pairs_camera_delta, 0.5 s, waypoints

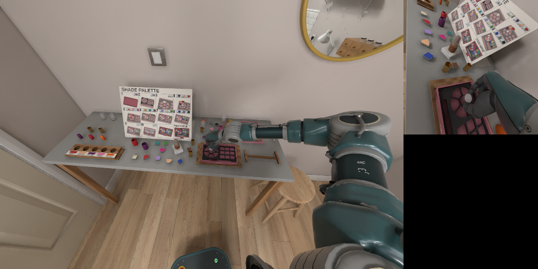R 52 73 729, -1 69 73, -64 -56 52, 10, tips 15 28 124, 15 63 125, 6 44 71, -10 41 63, -22 39 57. Base. Camera 627, 0 -69 -72

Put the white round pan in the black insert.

position x=+2 y=+6 z=+9 rotation rx=-0.1 ry=+0.4 rz=+0.3 grip=-10 thumb thumb_x=+0 thumb_y=+4 thumb_z=+0 index index_x=+0 index_y=-3 index_z=-1 middle middle_x=+0 middle_y=+0 middle_z=+1 ring ring_x=+0 ring_y=-1 ring_z=+1 little little_x=+0 little_y=+0 little_z=+1
